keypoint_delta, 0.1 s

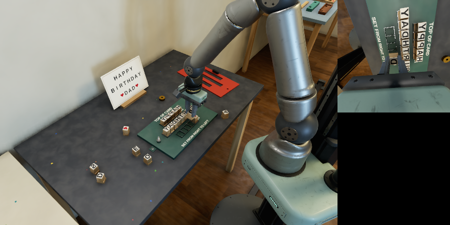R 92 710 777, 0 100 0, -75 0 67, 21. Base. Camera 786, 0 68 74, 100 0 0

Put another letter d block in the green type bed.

R505502500485500515515500485 B500500500
